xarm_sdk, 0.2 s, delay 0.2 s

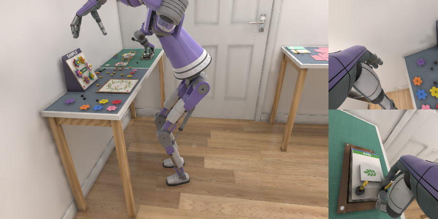R 105 -543 824, -1 -5 -100, -74 -67 4, 4, tips 18 33 106, 19 59 108, 6 45 64, -10 42 57. L 399 325 1180, 0 0 -100, -100 0 0, 96, tips 15 12 123, 21 -106 124, 4 -106 125, -13 -107 122. Base. Camera 214 1371 1346, -9 -87 -48, -99 13 -5
right.set_servo_cartesian([105.0, -543.1, 823.8, 177.5, -1.7, -47.9])
right.set_gripper_position(33)
right.move_thumb(17.8, 33.0, 106.4)
right.move_index(18.5, 58.6, 108.1)
right.move_middle(6.2, 44.7, 64.0)
right.move_ring(-10.0, 42.0, 56.8)
left.set_servo_cartesian([398.6, 325.3, 1179.9, 179.9, 0.0, -90.0])
left.set_gripper_position(850)
left.move_thumb(15.0, 12.0, 123.1)
left.move_index(21.1, -105.7, 124.2)
left.move_middle(4.0, -106.2, 125.3)
left.move_ring(-12.5, -106.9, 121.5)
base.move(0.0, 0.0, 0.0)

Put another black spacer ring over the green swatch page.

right.set_servo_cartesian([105.2, -543.1, 818.4, 177.6, -1.7, -47.9])
right.set_gripper_position(4)
right.move_thumb(18.5, 35.6, 104.1)
right.move_index(18.5, 53.6, 105.8)
right.move_middle(6.3, 44.8, 64.0)
right.move_ring(-9.9, 42.0, 56.7)
left.set_servo_cartesian([398.3, 325.0, 1179.8, 179.9, 0.0, -90.0])
base.move(-0.1, -0.1, 0.0)
